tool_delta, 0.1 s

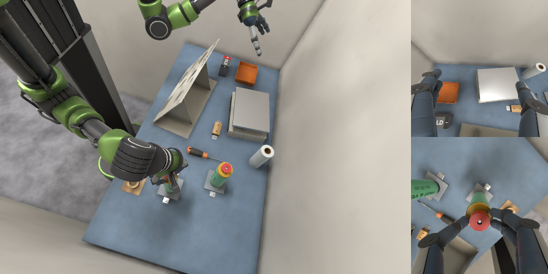R -38 608 167, 0 100 0, -89 0 -45, 36, tips 0 -27 145, 12 26 146, -12 27 147. L 291 455 685, 67 71 -21, -31 1 -95, 126, tips 0 75 145, 12 -74 147, -12 -74 147. Base. Camera 815, 12 88 45, 99 -13 0

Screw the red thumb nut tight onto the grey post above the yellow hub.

R500500499500499465501t500499500i500501500m500501500 L500500500500500500500 B500500500
